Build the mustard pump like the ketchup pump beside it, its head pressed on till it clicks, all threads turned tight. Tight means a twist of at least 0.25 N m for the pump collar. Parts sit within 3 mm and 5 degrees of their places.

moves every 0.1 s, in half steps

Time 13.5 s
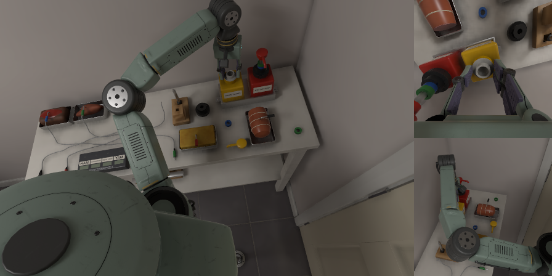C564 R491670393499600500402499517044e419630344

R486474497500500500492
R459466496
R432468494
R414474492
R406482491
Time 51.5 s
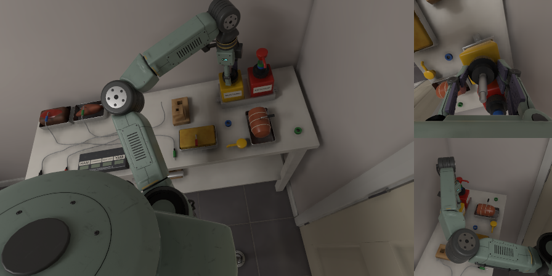C564 R491673393499600500532500595057e417631345

R500500500498612499500
R501500498498610499500
R501500498500610500500
R501500498500610500500
R500500500500608500500e502510505
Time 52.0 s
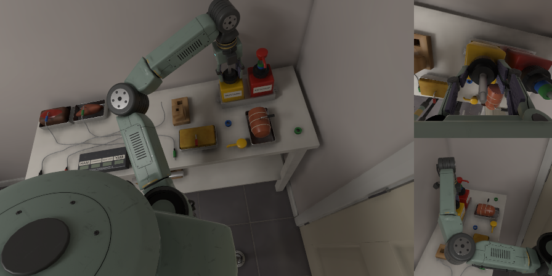C564 R491673393500600501598500520057e417638348

R500500500497610501500e504502501
R500500500499612502500
R500500500500608500500e501506503
R500500500500612500500e499492497
R500500500500610500500
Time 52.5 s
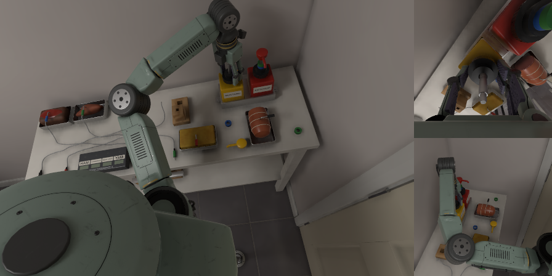C564 R491673393500600500567500426057e418638348

R498500499500608500500e499504502
R500500500499608502500e501492496
R500500500500610500500
R498500499500608500500e499506502
R500500500500610500500e499492497
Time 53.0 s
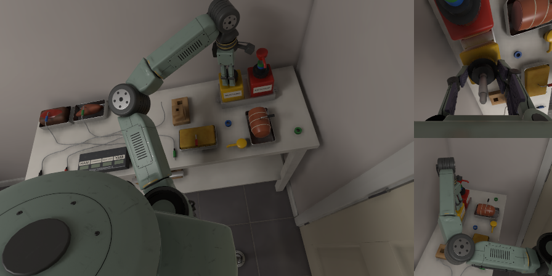C564 R491673393500600500472500404057e418639348

R500500500500610500500
R500500500500610500500
R500500500499606502500e501498498
R500500500500588500500e500484494
R498500499500570500500
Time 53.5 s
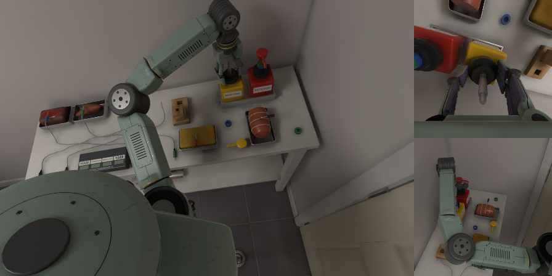C564 R491674393500600500405500469057e417638348

R500500500500556500500
R500500500500546500500
R500500500500536500500
R500500500500530500500
R500500500500528500500
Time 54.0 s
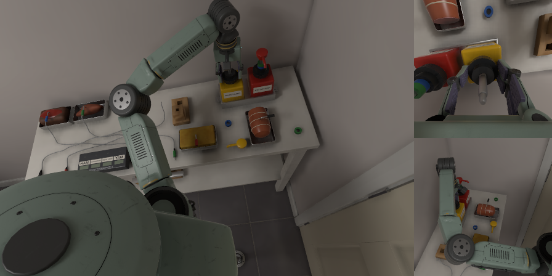C564 R491674393500600500400500507057e418640348

R499500502502524501500e499492497
R500500500500516500500
hold
hold
R498500499500502500515
